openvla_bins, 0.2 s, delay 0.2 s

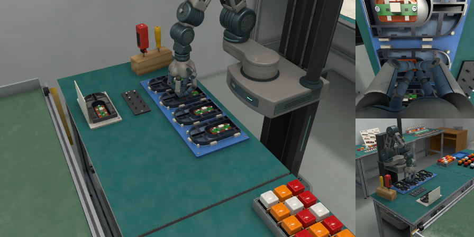R 19 -109 1474, 1 79 62, -95 -19 26, 12, tips 0 -15 157, 16 0 157, 0 16 157, -15 0 157. Base. Camera 1675, -1 -78 -62

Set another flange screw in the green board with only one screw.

123 122 123 128 128 128 24 128 128 128 128 128 128 128 128 128 129 128 129 128 128 128
